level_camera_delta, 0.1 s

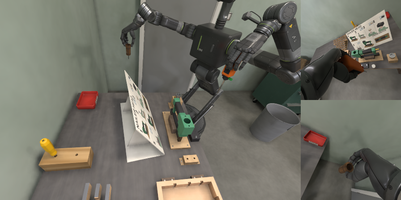R -120 344 916, 0 100 0, -99 0 16, 29, tips 15 23 124, 22 69 126, 4 66 125, -13 62 121, -28 64 109. L 389 257 543, 1 100 0, 86 -1 52, 36, tips 16 -21 124, 20 -71 125, 6 -71 125, -12 -65 122, -28 -68 109. Base. Camera 675, 6 67 74, 100 -8 0

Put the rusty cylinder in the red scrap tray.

R504498497500500500485t501513497i499492498m500496499r500500500l500500500 L505500497500500500485t503459484i500526491m500515494r500500500l500500500 B504493505
